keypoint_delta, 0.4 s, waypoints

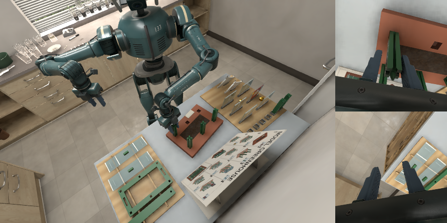R -417 548 471, 1 100 0, 100 -1 -9, 40. L -60 727 404, 16 98 -15, 70 0 72, 34. Base. Camera 1641, -11 81 58, 99 13 0

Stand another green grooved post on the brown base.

R500500500 L505446501 B500500500
